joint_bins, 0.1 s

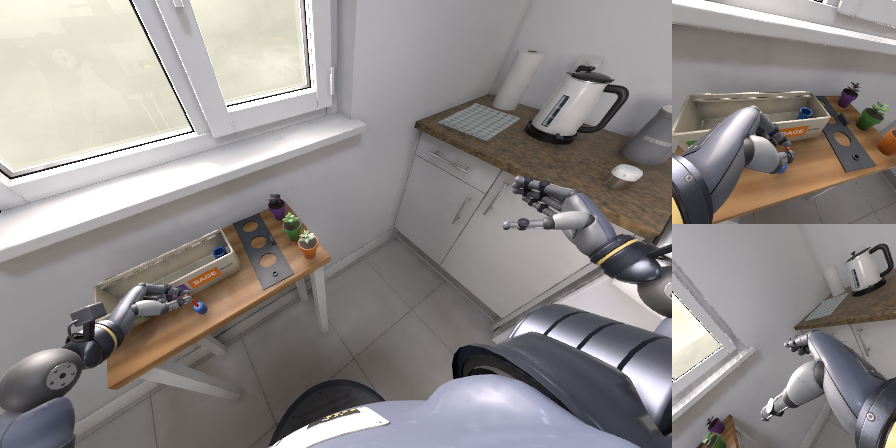R joints -44 19 76 135 101 -45 36, 307 -465 295, 78 56 -26, 61 -76 20, 96, tips 15 -12 123, 21 106 124, 4 106 125, -13 107 122, -28 104 102. L joints -12 26 12 129 47 -63 43, 454 230 91, 22 -68 -69, -95 -31 0, 0, tips 15 -36 125, 16 -54 126, 6 -43 74, -10 -40 66, -21 -39 59. Torso joints 661. Base. Camera 124 -27 590, 63 -23 -74, -34 -94 0

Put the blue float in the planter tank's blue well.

128 128 128 128 128 128 128 255 128 128 128 128 128 128 128 128 128 128 128 128 128 128 128 128 128 128 128 128 128 128 0 128 127 128 128 129 128 128 128 128 128 128 128 128 128 128 128 128 128 128
